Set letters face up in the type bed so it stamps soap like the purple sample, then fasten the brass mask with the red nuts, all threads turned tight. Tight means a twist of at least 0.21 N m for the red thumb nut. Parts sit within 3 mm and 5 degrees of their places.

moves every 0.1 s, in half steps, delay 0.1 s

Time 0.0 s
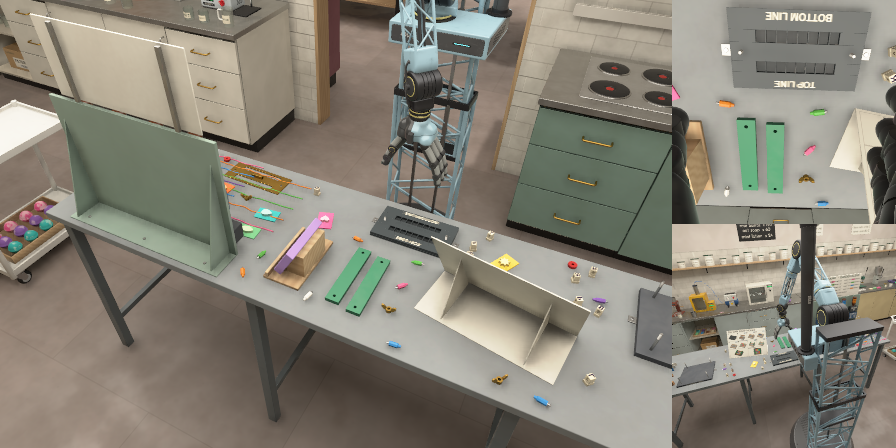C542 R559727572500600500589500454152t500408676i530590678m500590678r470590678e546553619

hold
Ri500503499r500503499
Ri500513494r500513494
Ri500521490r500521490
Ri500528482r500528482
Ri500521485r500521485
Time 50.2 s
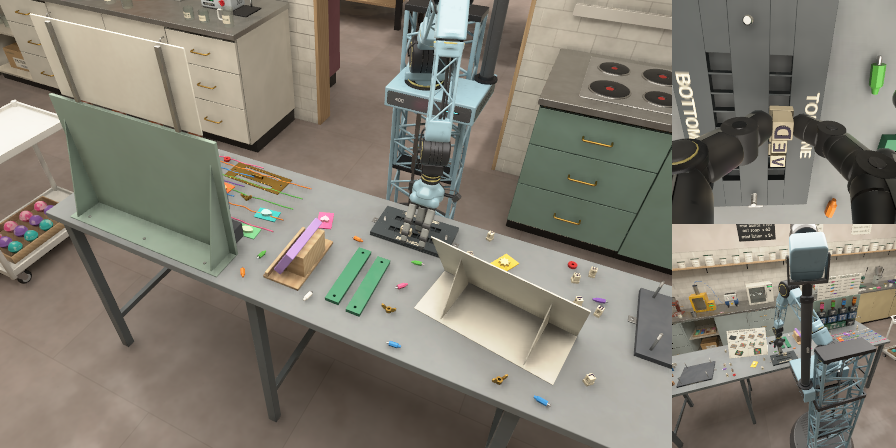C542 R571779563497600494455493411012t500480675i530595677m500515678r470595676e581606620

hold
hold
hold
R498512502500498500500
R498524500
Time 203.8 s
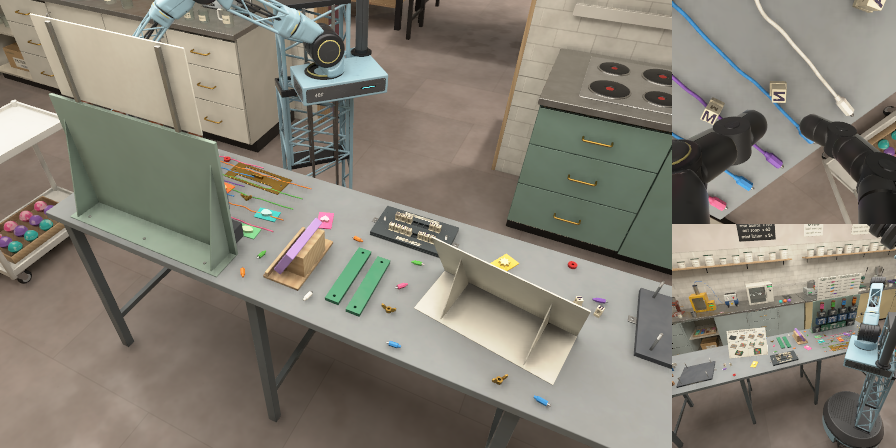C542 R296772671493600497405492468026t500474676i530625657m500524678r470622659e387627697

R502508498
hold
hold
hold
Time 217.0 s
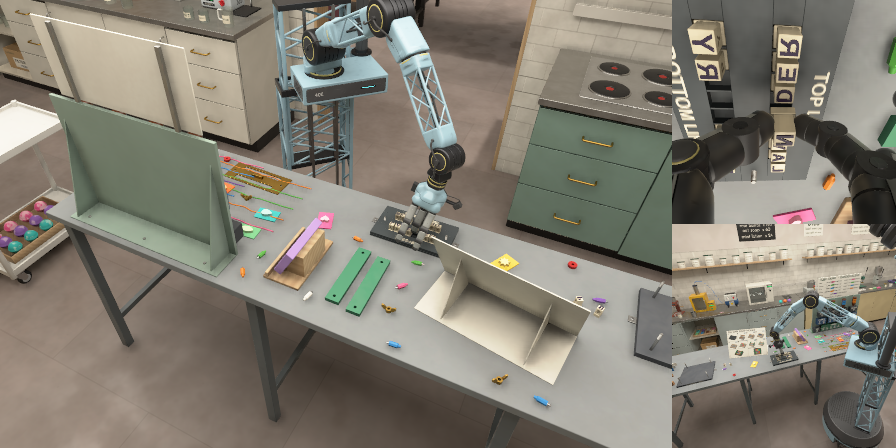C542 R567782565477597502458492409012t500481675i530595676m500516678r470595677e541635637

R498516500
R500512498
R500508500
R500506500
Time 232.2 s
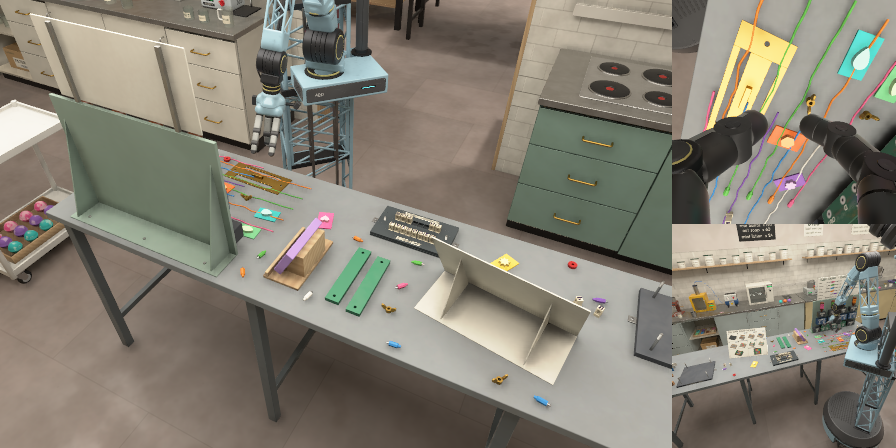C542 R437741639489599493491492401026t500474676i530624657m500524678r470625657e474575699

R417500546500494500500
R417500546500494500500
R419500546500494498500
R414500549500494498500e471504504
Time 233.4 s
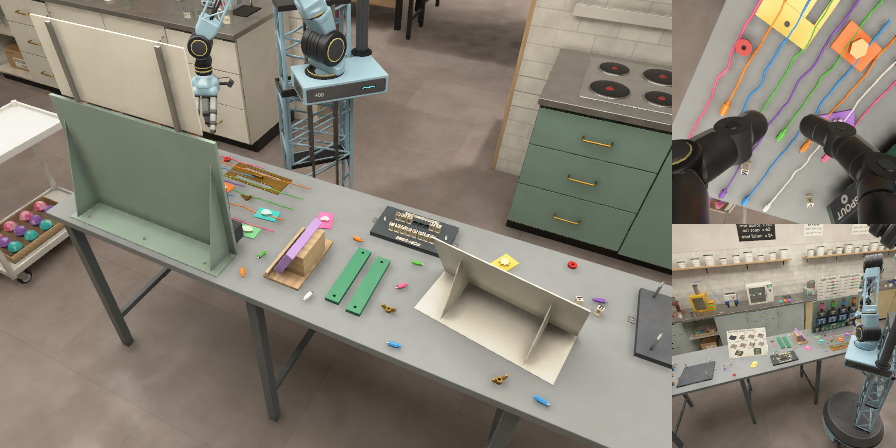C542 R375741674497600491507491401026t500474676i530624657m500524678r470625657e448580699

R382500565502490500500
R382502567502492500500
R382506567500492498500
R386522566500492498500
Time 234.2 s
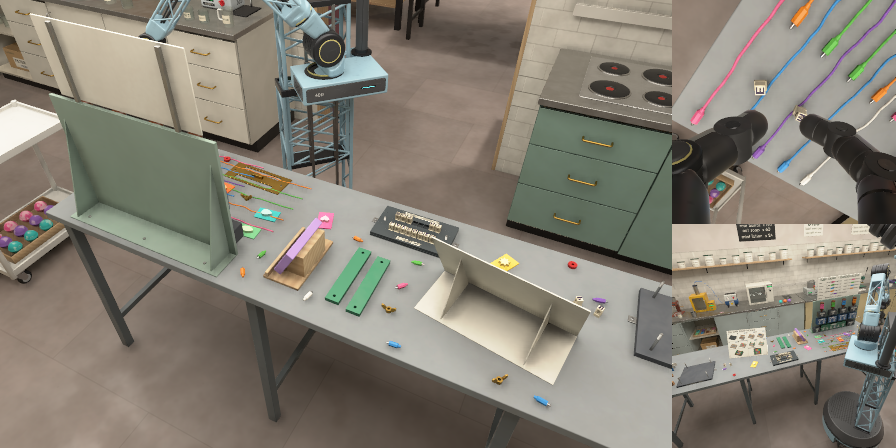C542 R328753701502600491519491402026t500474676i530624657m500523678r470625657e411599703

R475600513e440564485
R491578504e458546493
R500556502e473530500
R502530500e488514499
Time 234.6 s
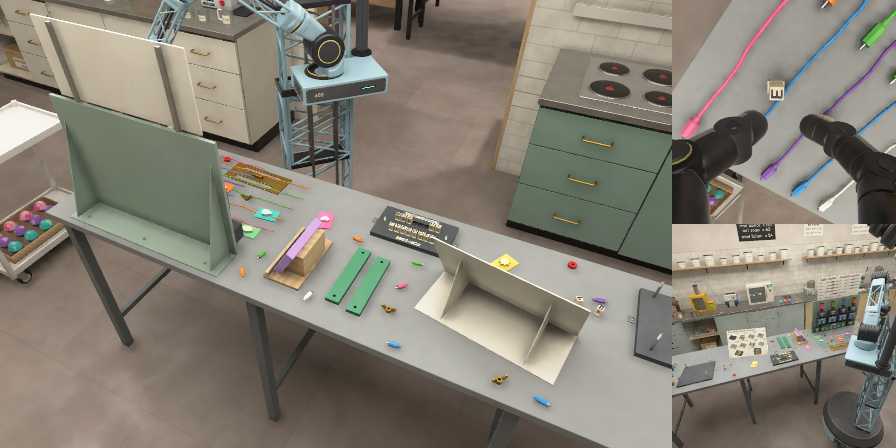C542 R323772704503600492520491402026t500474676i530624657m500523678r470625657e396614702

R503510497
hold
R502500500
hold
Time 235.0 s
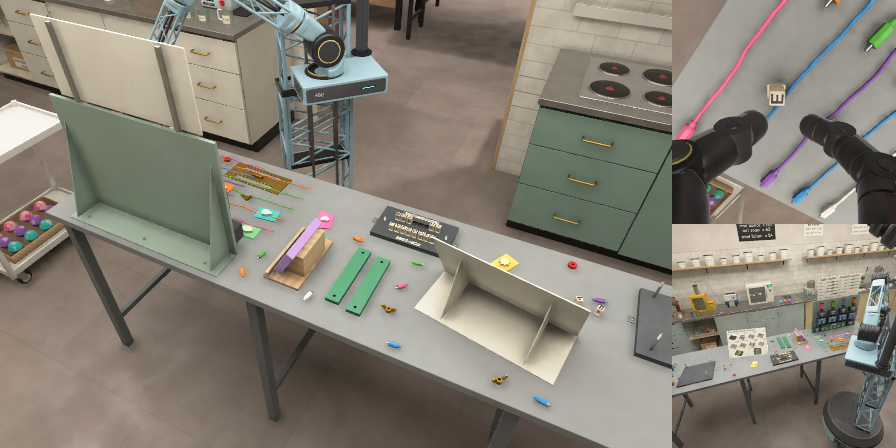C542 R323774704502600491520491402026t500474676i530624657m500523678r470625657e394616702

R502516500500498500500
R503540503500496500500
R502554502
R500550500
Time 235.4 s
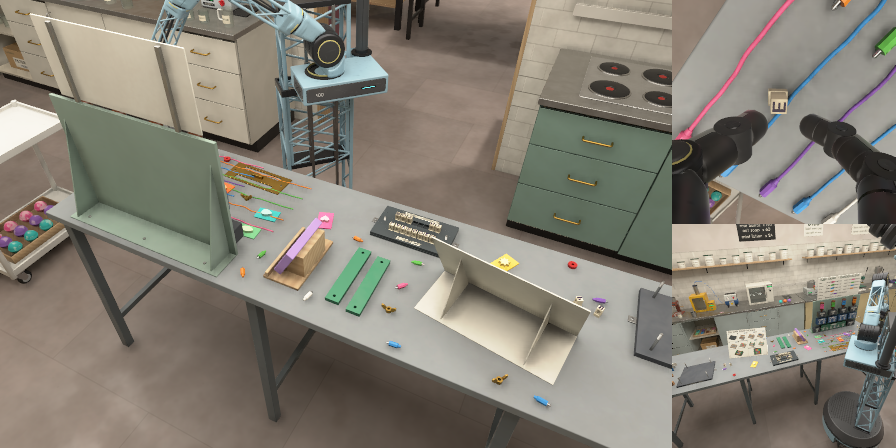C542 R323780705502600492521491403026t500474676i530624657m500523678r470625657e392618702

R502540500
R502530500
R500522500
R500512500
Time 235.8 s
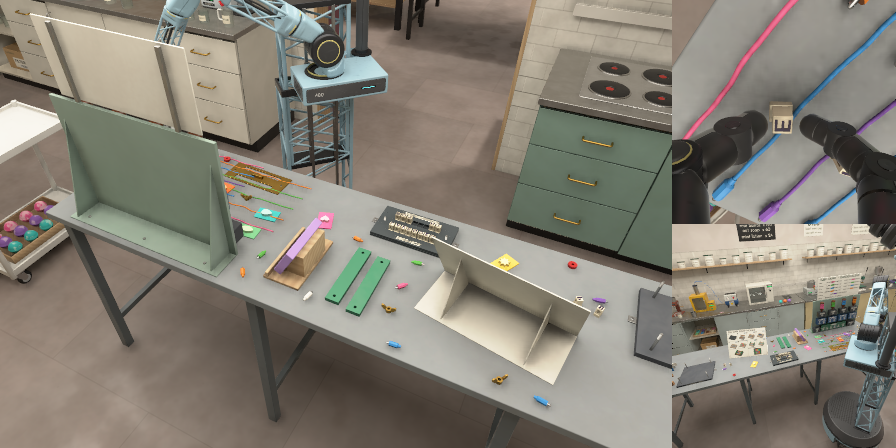C542 R323788705502600492521491403026t500474676i530624657m500523678r470625657e388624703

R500506500
hold
hold
hold
Rt500502500m500497500
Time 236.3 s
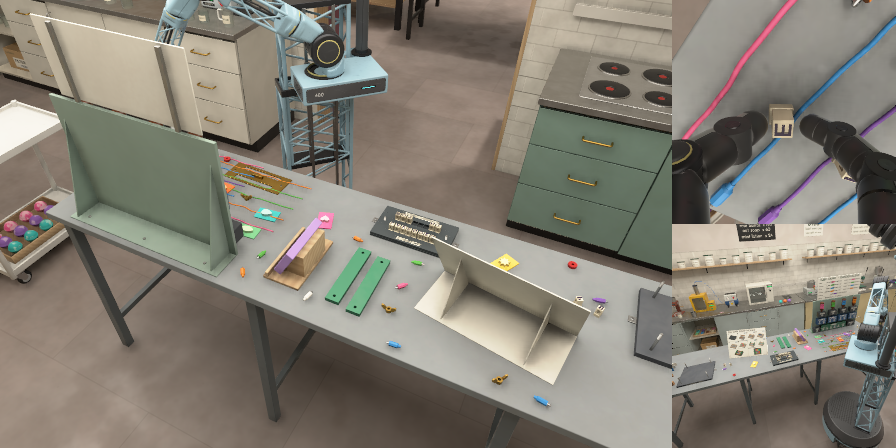C542 R323790704502600491521491403026t500474676i530624657m500523678r470625657e387625703

Rt500505500m500494500
hold
Rt500505500m500494500
Rt500505500m500494500
Rt500505500m500494500
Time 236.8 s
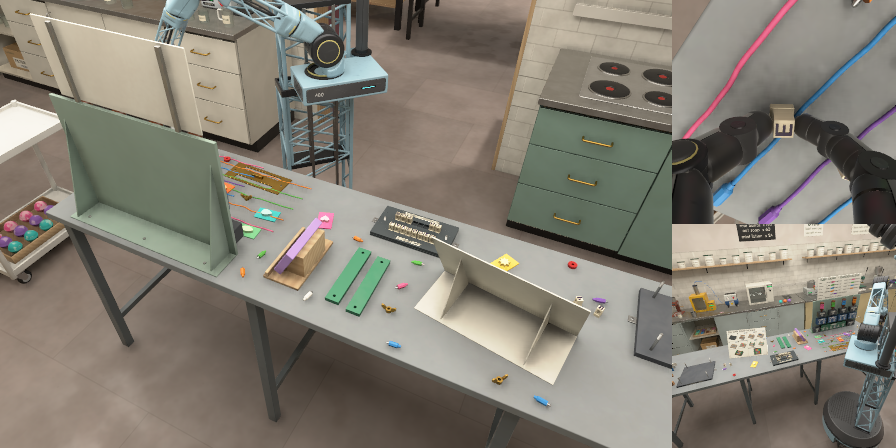C542 R323790705502600491521491403014t500479676i530624657m500517679r470625657e387625703

Rt500502499m500496498
Rt500504498i500498502m500492496r500496504
Rt500507497i500493506m500488494r500493506
Ri500490508r500493506
Rt500508497i500491507m500488496r500492506
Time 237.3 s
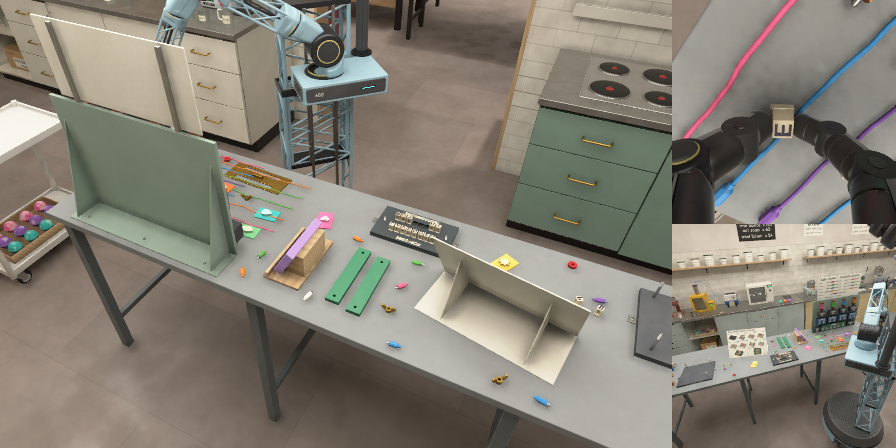C542 R323790705502600491521491403012t500480676i530621661m500515678r470620661e387625703

Ri500492506r500492506
Ri500492505r500492506
Ri500492505r500492505
Ri500492505r500492505
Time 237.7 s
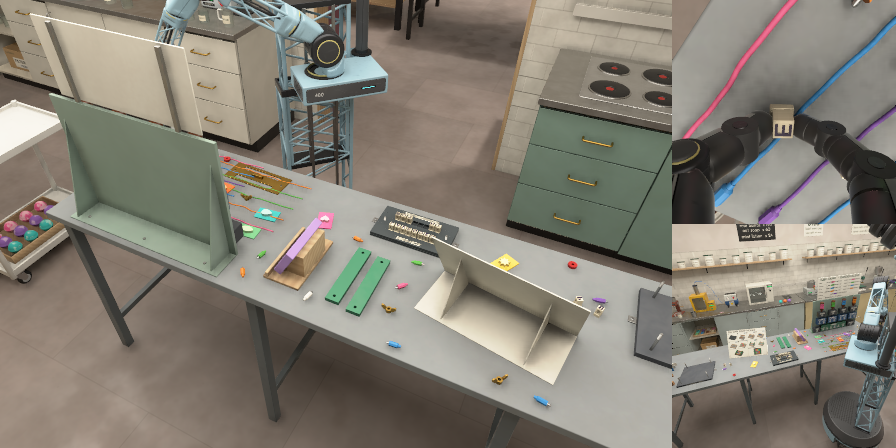C542 R323790705502600491521491403012t500480676i530610668m500515678r470612667e387625703

R500494500i500492505r500492505
R502478500i500492505r500492505
R507456497i500494503r500492504
R525434489
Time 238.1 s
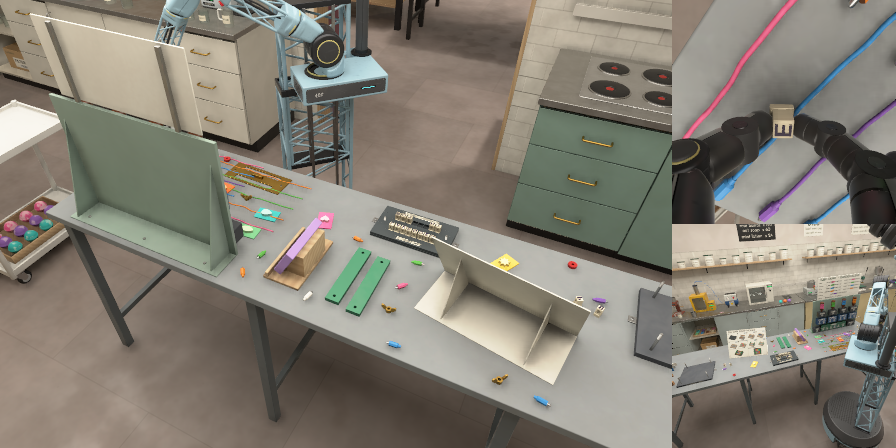C542 R323787705502600491521491403012t500480676i530601674m500515678r470602673e388623703

R550428476e559436480
R582438458500504500500i500498501r500497501
R610458444500506500500
R623478438500508498500
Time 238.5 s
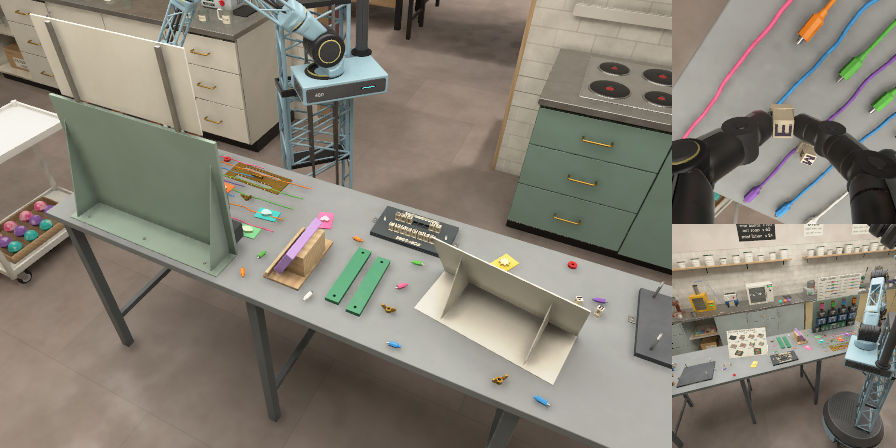C542 R337773698501600491520491402012t500480676i530598675m500515678r470597675e399611700

R625490439500510498500
R626498437500512498500
R628498437500512498500
R628498437500510498500
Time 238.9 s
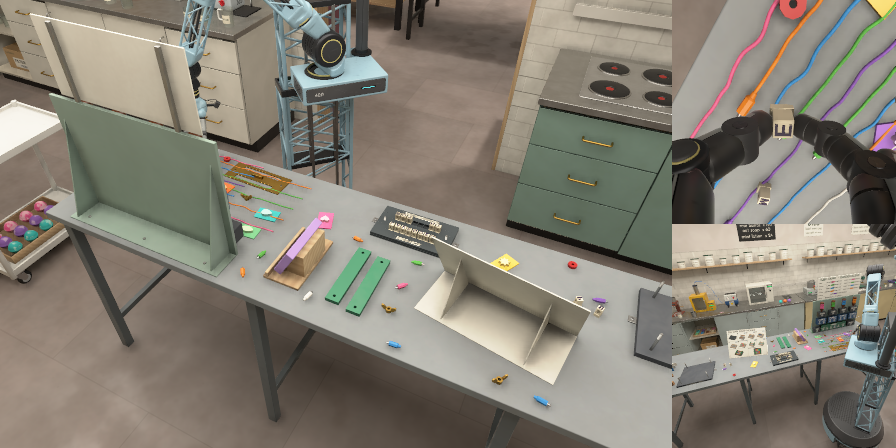C542 R364771684500600491512491401012t500480676i530597676m500515678r470596676e414600695

R626500437500510498500
R626502437500510498500e559478463
R626500437500510498500e561480464
R628500437500512498500e560482468
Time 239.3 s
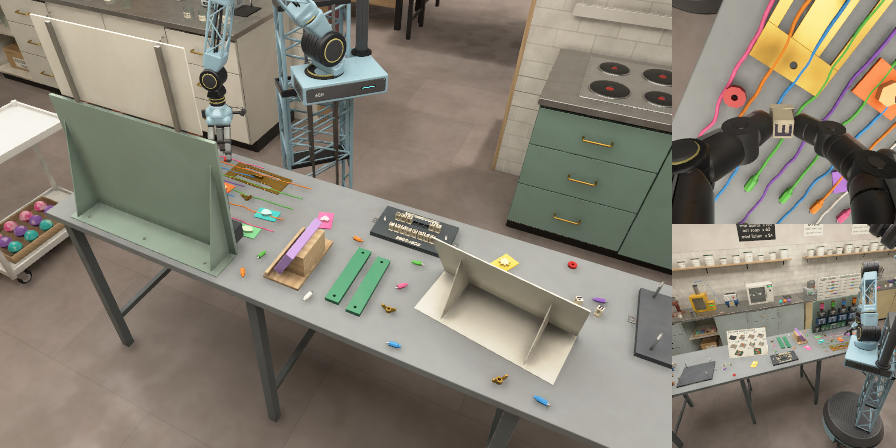C542 R391771671500600492504492400012t500480676i530597676m500515678r470596676e427594688

R625498439498512498500e560484468
R625500439498510498500e560486466
R623500438500510500500e563490464
R619500441500510500500
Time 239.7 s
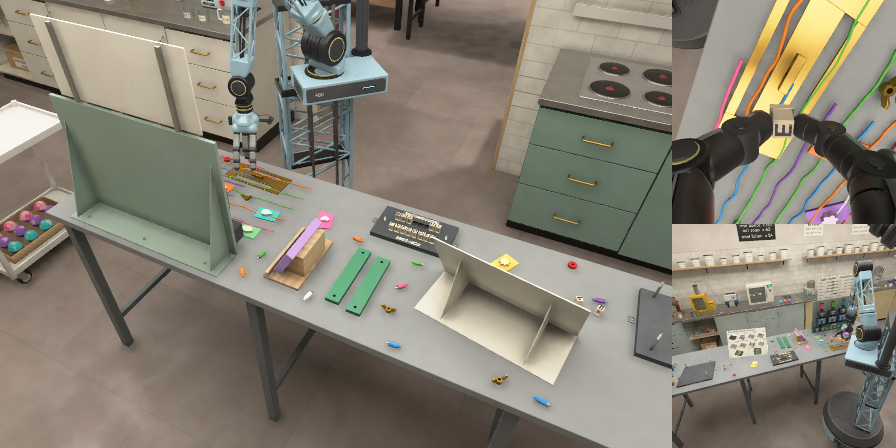C542 R418771657499600491495491401012t500480676i530597676m500515678r470596676e440590681

R612498444498510498500
R603500448498508498500e559498472
R594500450500508498500e561498472
R589498456500508500500e561500472
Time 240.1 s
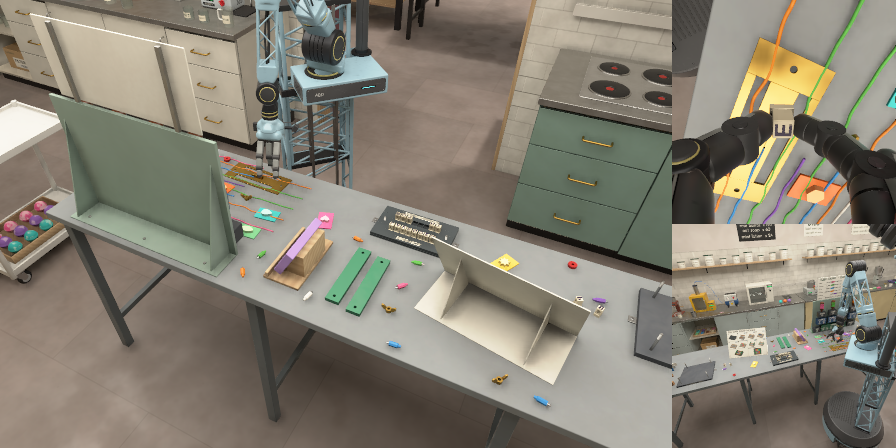C542 R441771645499600491488491401012t500480676i530597676m500515678r470596676e455589673

R589498456500508500500e567498473
R582500460498506498500e567502475
R571500464498506498500e566502479
R571498464498506498500e569502482
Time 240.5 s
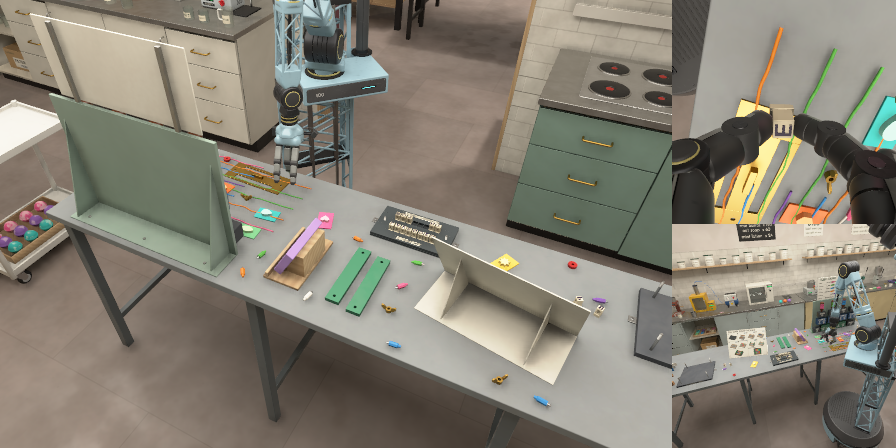C542 R458771637498600492482491402012t500480676i530597676m500515678r470596676e469589667

R571500462500506500500e568504486
R569500465500506500500e564506489
R566498467500506500500e565504491
R569498465500506500500e567506494
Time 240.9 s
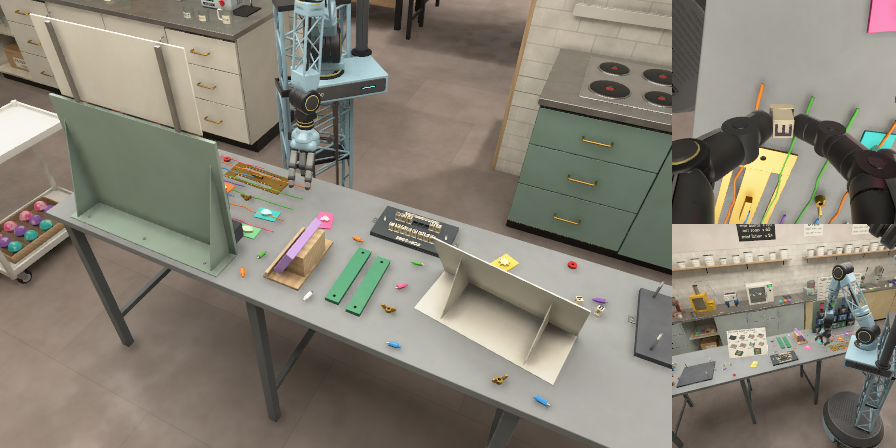C542 R473771629498600492478491403012t500480676i530597676m500515678r470596676e484590663

R571500464500506500500e567508494
R576500461498506500500e564508495
R580500460498506500500e564510497
R587500455500508500500e567512500
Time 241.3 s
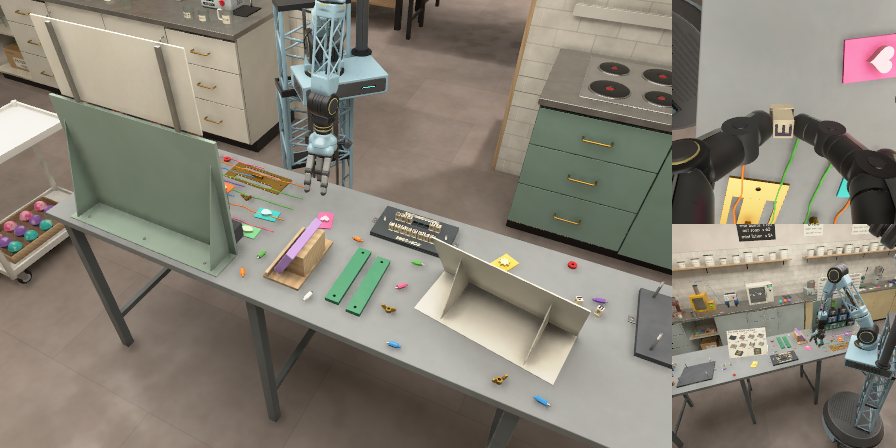C542 R489771621498600491473491404012t500480676i530597676m500515678r470596676e499592662

R596500453500508500500e569514500
R605498447500510500500e567516500
R614500442500510500500e568520498
R621500440498510500500e574526499
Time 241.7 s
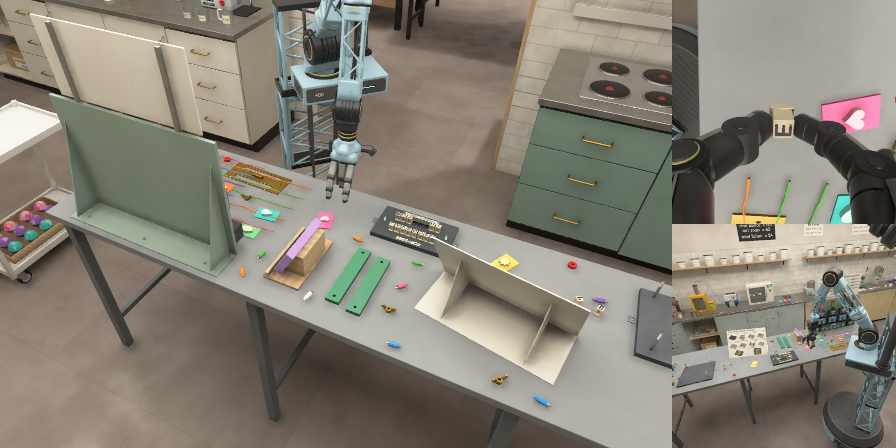C542 R510771610497600492467492406012t500480676i530597676m500515678r470596676e514595662

R625500439498512500500e582530501
R626500437498512500500e585536502
R626500437498510500500e585542502
R624502436498508498500e582546501
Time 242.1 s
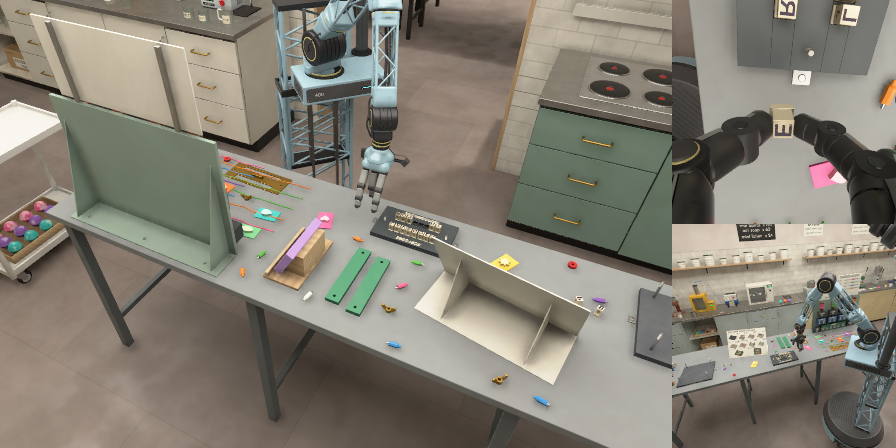C542 R537771597496600492459491409012t500480676i530597676m500515678r470596676e532602662

R623506438498506498500e574550497
R610514446500504500500e563552491
R592520454
R558526469498502498500
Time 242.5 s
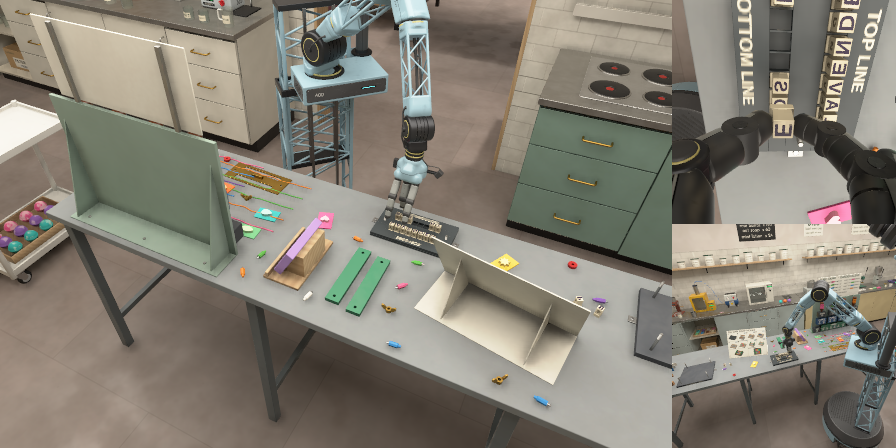C542 R562773585495600493455492411012t500480676i530597676m500515678r470596676e549613661

R526530485
R505520497
R500508500
hold
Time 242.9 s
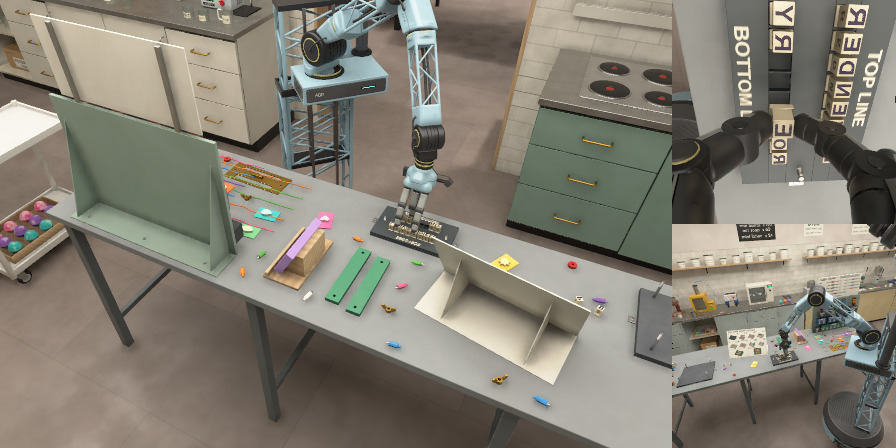C542 R568778582496600492454492412012t500480676i530597676m500515678r470596676e554619658

hold
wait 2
R498498500
hold
hold
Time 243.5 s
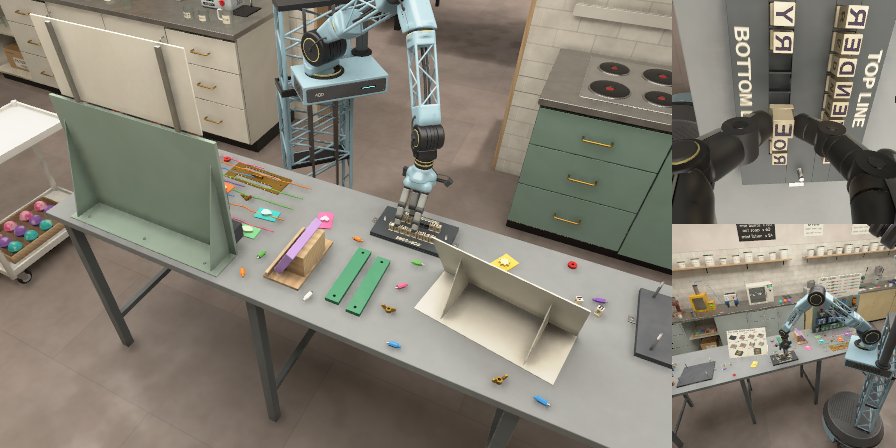C542 R568778582496600492454491412012t500480676i530597676m500515678r470596676e553619658

hold
R500512500500498502500
R500524500500494502500
R500526500
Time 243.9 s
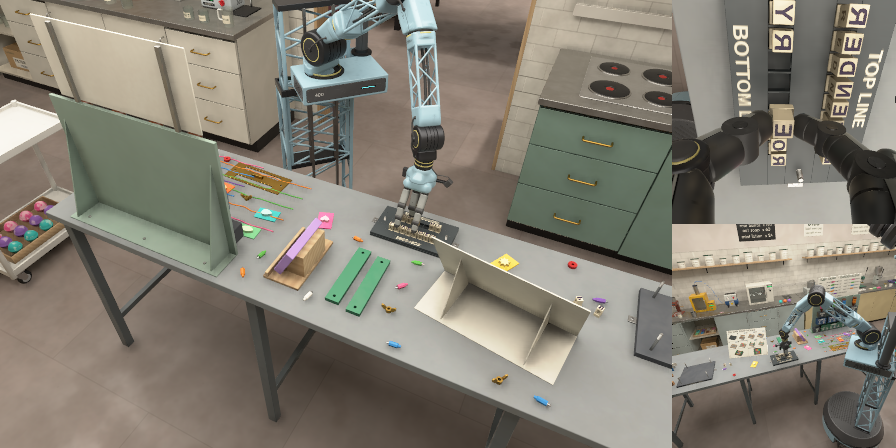C542 R568780582496600492455491411012t500480676i530597676m500515678r470596676e554620658

R498520498
R498514500
R500512500
R500508500
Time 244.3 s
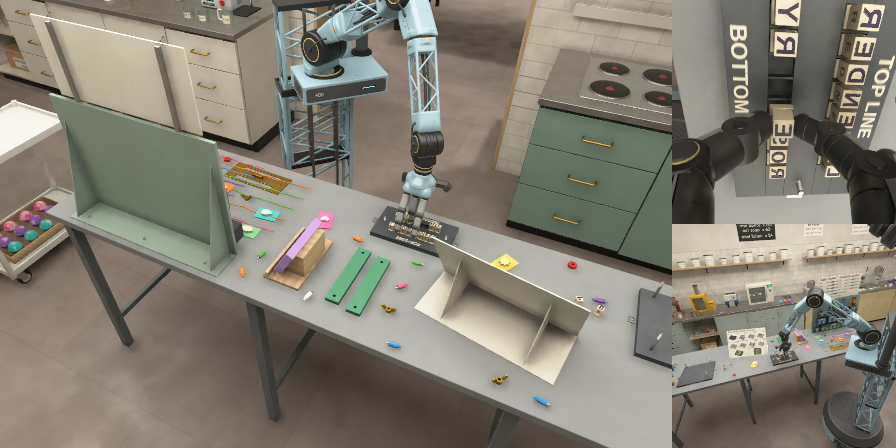C542 R568784581496600492457491410012t500480676i530597676m500515678r470596676e554623655

R500508500
R500508500
R500508502
R500510500
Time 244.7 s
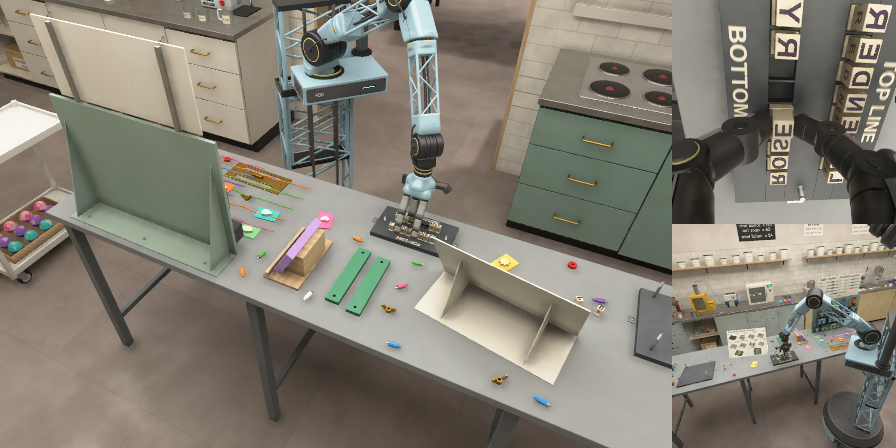C542 R568786581496600492457491410012t500480676i530597676m500515678r470596676e555624655

R500510500
R500506500
hold
hold
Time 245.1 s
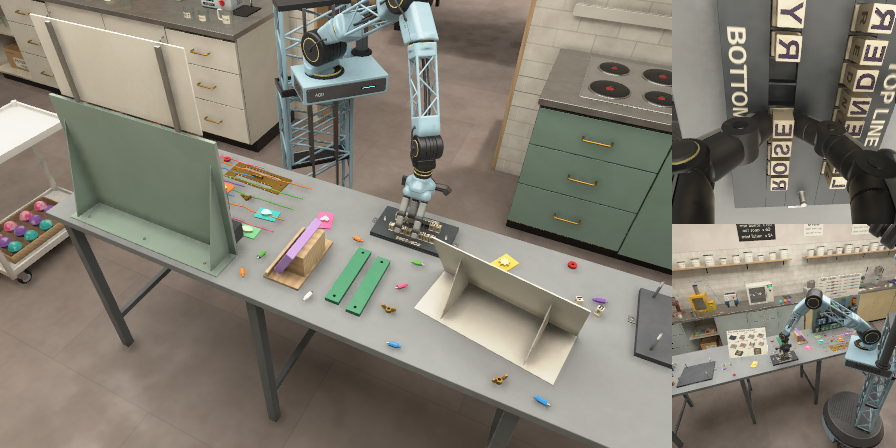C542 R568787581496600492457491410012t500480676i530597676m500515678r470596676e555625654

hold
Rt500506498i500499500m500492497r500499500
Rt500502499i500499500m500497499
Rt500499500i500501500m500501500r500501500
Ri500501500r500501500
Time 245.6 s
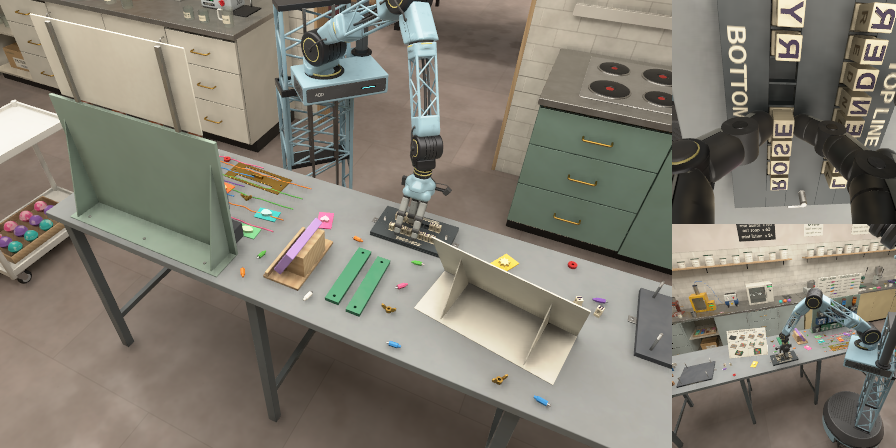C542 R568787582496600492457491410013t500480676i530596676m500516678r470594676e555625654

Rt500499500
Rt500499500m500501500
Rt500496500m500503500
Rt500493500i500509495m500508499r500509495
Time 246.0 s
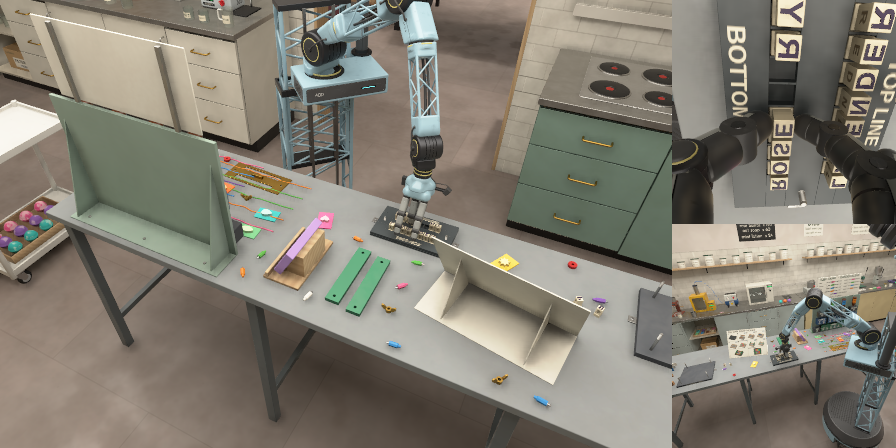C542 R568787581496600492457491410016t500479676i530597676m500518679r470596676e555625654

Rt500492500i500515491m500506499r500517491
Rt500492500i500516490r500520488
Rt500494500i500515490m500501500r500518488
Ri500514489r500513490
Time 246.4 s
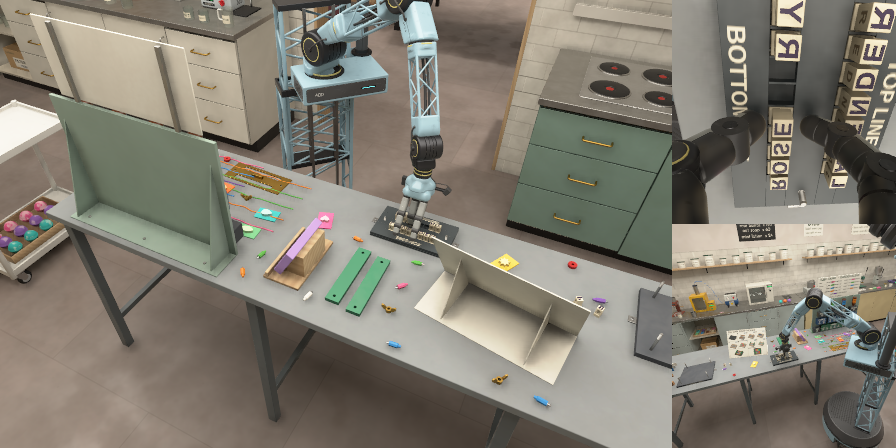C542 R568787581496600492457491410029t500472675i530611668m500524678r470613667e555625654

R500496500i500511491r500509493
R500482500t500498501i500507494r500505496
R496464501t500502500
R478442510t500504500r500501499
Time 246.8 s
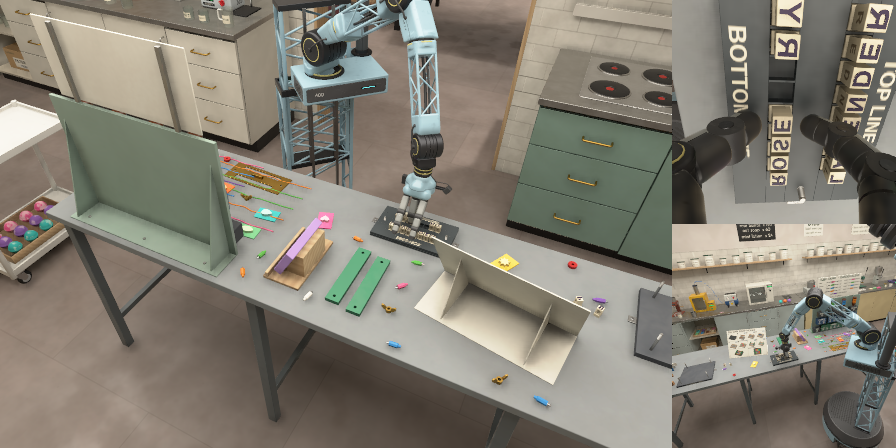C542 R568785582496600492457491410032t500469676i530623658m500524678r470624658e555624655

R453430519t500505500
R415442535
R384464547502498500500
R371482550502496500500r500502498
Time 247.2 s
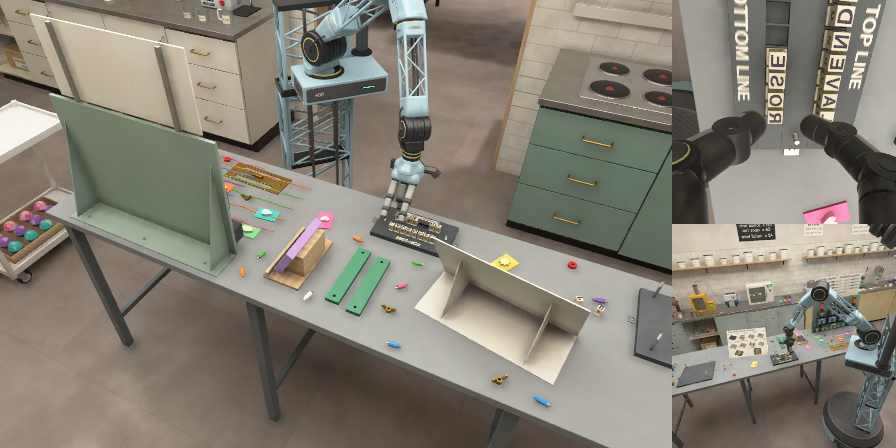C542 R555773587496600491457490410027t500473676i530624657m500524678r470623659e547612660

R368490552502496500500
R368496554502496500500
R368498554502496500500
R371498550500496500500r500503497
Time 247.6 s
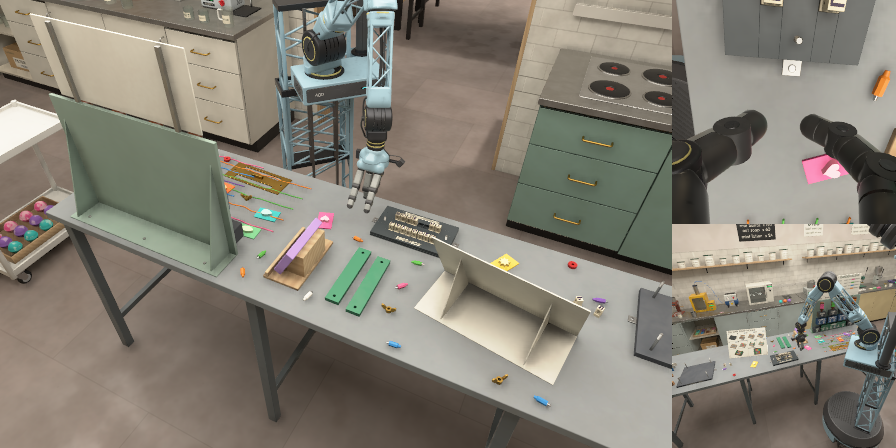C542 R526771598497600491460491409027t500474676i530624657m500524678r470623659e529601660

R377498550500496500500e419474497
R386500547502496500500e425480498
R392500545e422484500
R395500541502498500500
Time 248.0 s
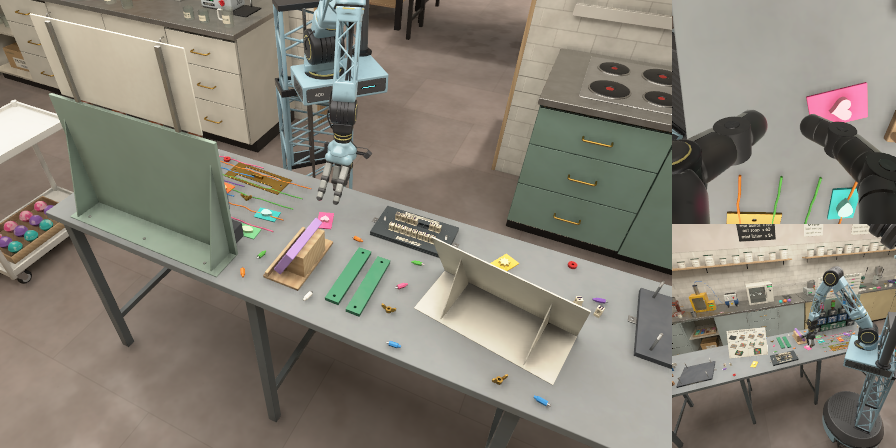C542 R501771609497600491463491408027t500474676i530624657m500524678r470622659e510595660

R400498540502496500500
R401498540
R401498540500498502500e433490506
R397500542500496500500e435492509
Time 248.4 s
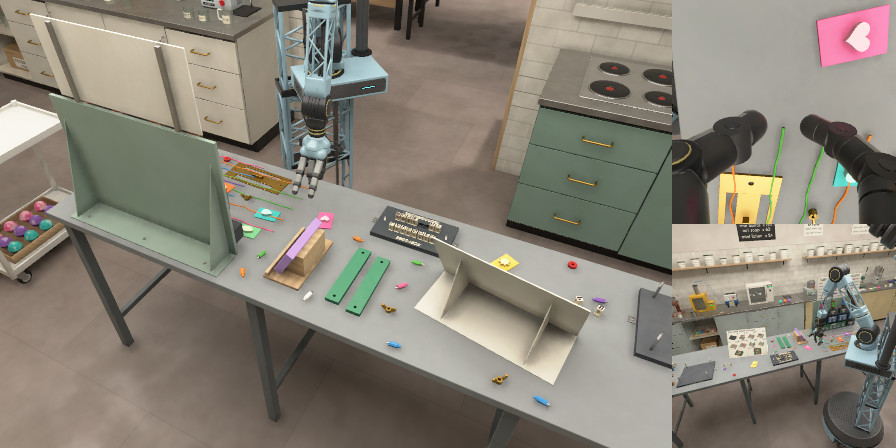C542 R479770618497600492465491407027t500474676i530624657m500524678r470622659e492592661

R395500543e432494510
R395500541500498500500e432496512
R397498542500496502500e434496515
R399498542e437498515
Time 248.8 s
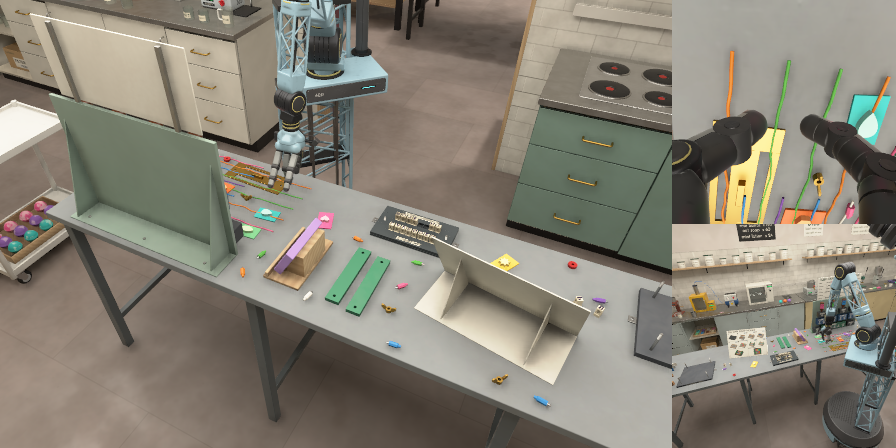C542 R456770627498600491467491406027t500474676i530624657m500524678r470622659e477591663

R401498540502498500500e437500515
R404500539502496500500e435502519
R404500537e433502525
R404500539500496500500e433502527
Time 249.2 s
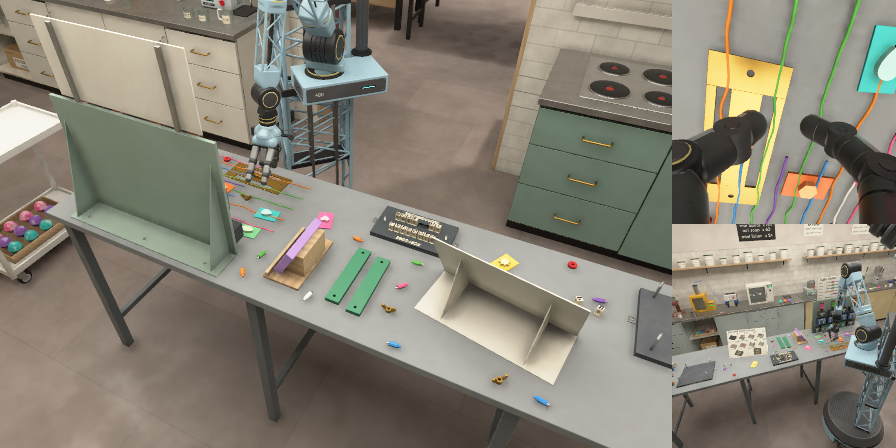C542 R435770635498600492470491405027t500474676i530624657m500524678r470622659e462590667

R400498540
R392498545500498502500
R384498547500496502500
R379500550500496500500
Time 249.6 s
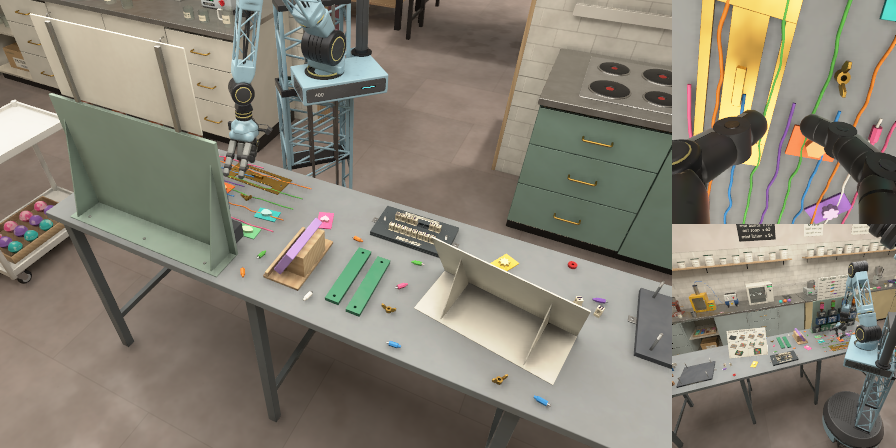C542 R413770644498600491472491404027t500474676i530624657m500524678r470622659e447591674

R375500551500496500500
R372500553500496500500
R368498552500496502500
R368498552500496502500
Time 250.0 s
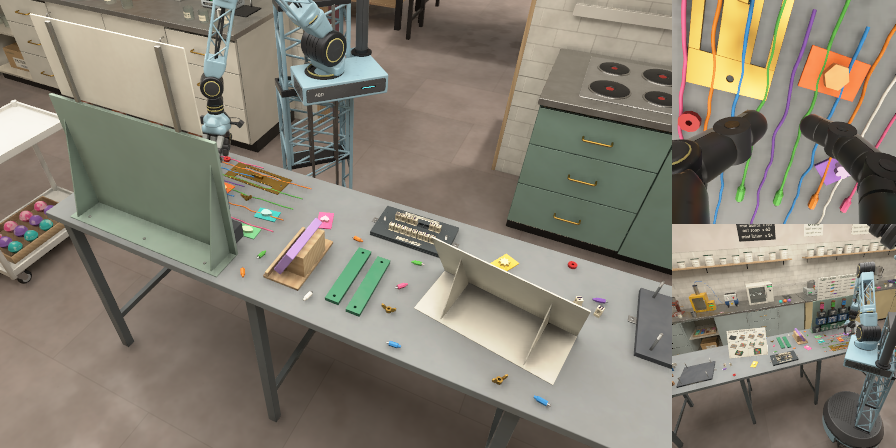C542 R385769655499600491476491403027t500474676i530624657m500524678r470622659e431594683

R368498552
R368498554502496500500
R368498554e440534522
R368500554500496502500e440536524
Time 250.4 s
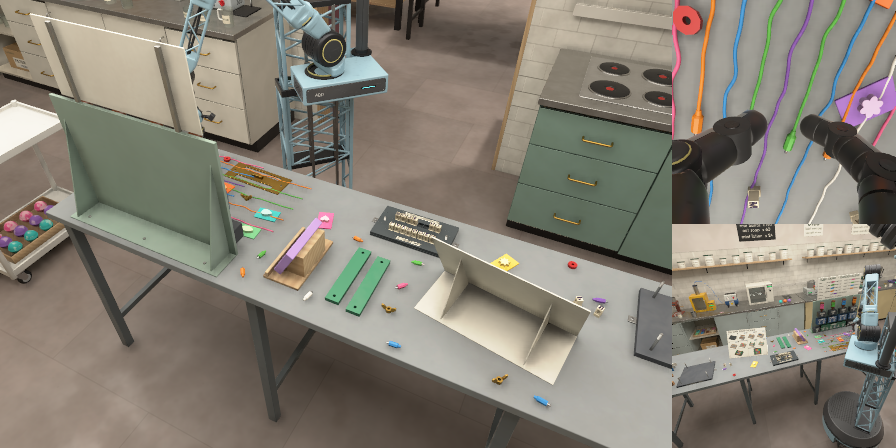C542 R357769667499600492479492403027t500474676i530624657m500524678r470622659e417600690

R368500552500496502500
R368500554500496502500
R377506550
R393510543
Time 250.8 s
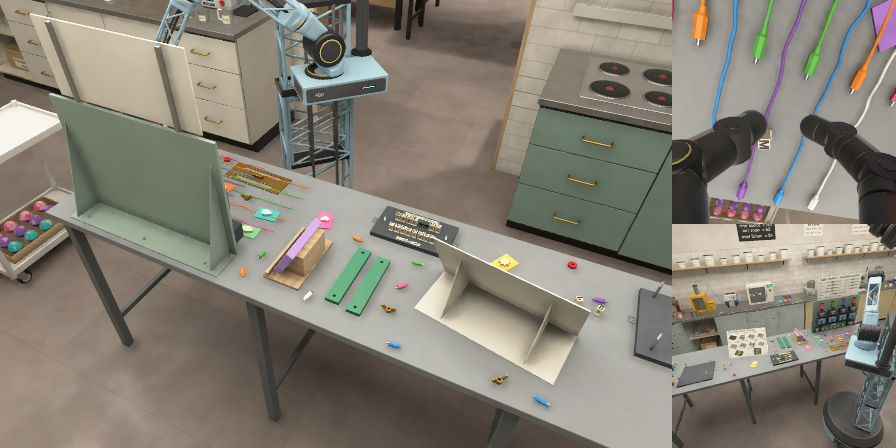C542 R328769678499600492482492402027t500474676i530624657m500524678r470622659e403609695

R424518531
R457526518
R484524507
R496510501
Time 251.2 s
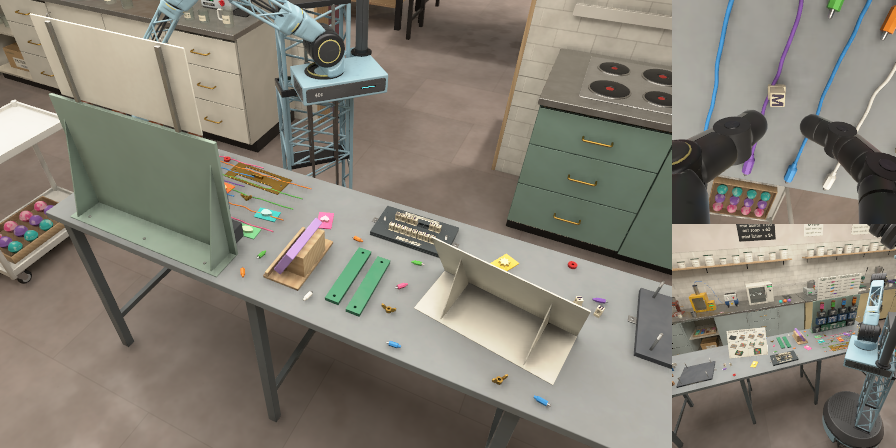C542 R314774684499600492482492402027t500474676i530624657m500524678r470622659e393618699

hold
hold
hold
hold
hold
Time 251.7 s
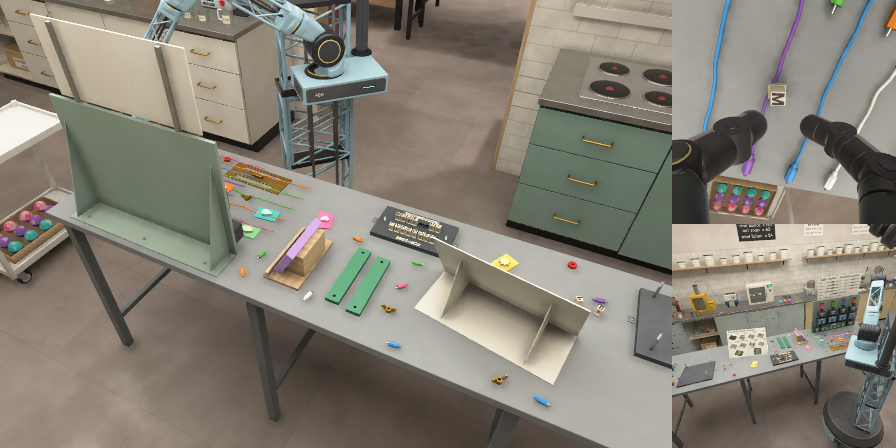C542 R314774684498600492482491402027t500474676i530624657m500524678r470622659e392619699

R502500498
hold
hold
R500502500
R502522502500498500500
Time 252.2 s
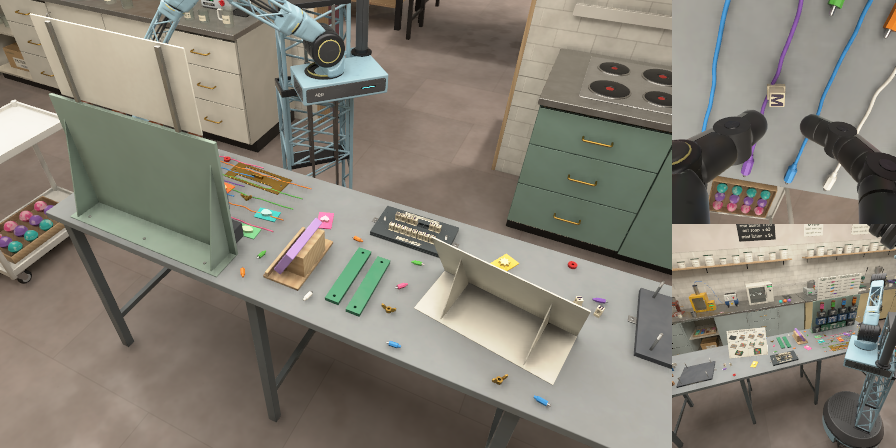C542 R314774684498600492482491402027t500474676i530624657m500524678r470622659e392619699

R502544502500496500500
R502554502
R500550500
R502538498
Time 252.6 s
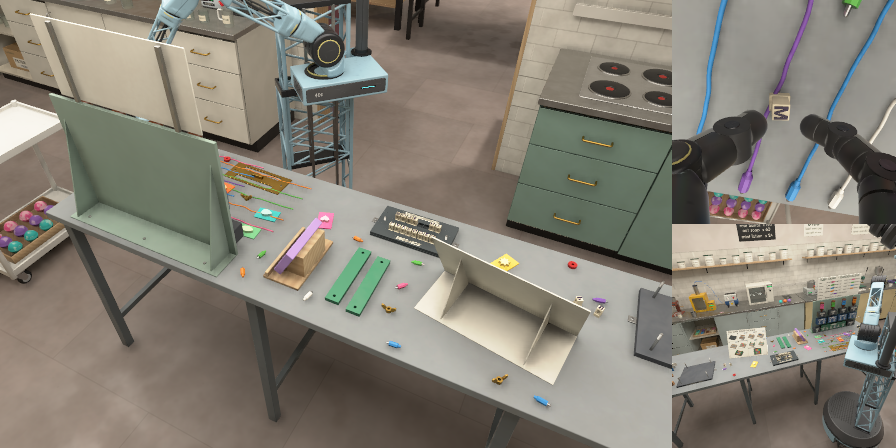C542 R314784684499600492483492402027t500474676i530624657m500524678r470622659e389624699

R500528500
R500518502
R502510502
R502504500
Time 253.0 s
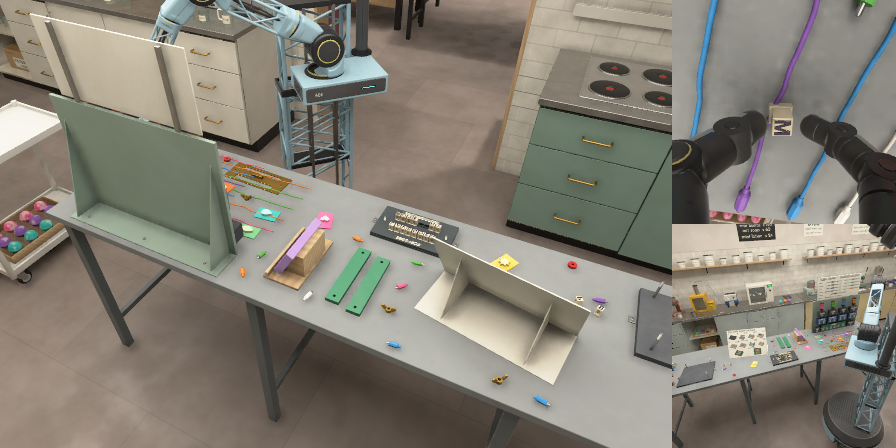C542 R314789684499600492483491402027t500474676i530624657m500524678r470622659e386628699

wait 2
Rt500503500m500497500r500502498
Rt500505500m500495500
hold
Rt500505500m500495500
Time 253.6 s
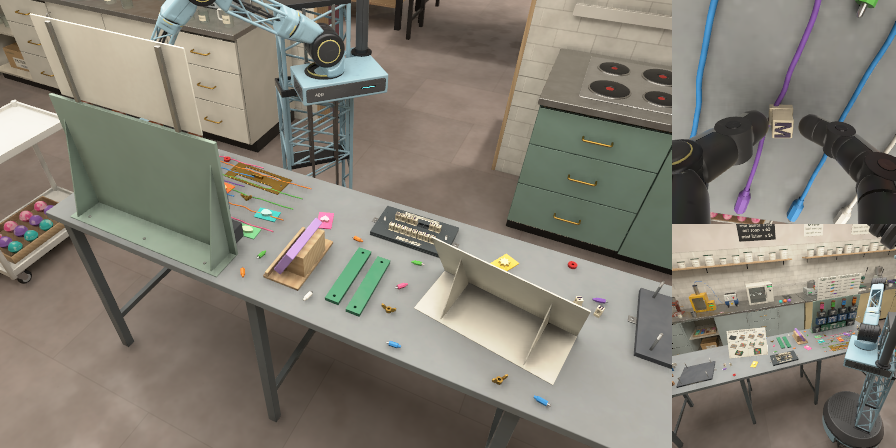C542 R314789684499600491483491402023t500476676i530624657m500522678r470622660e385628699

Rt500505500m500495500
Rt500505500m500495500
Rt500501500m500499500
Rt500502499i500499501m500495498r500502498
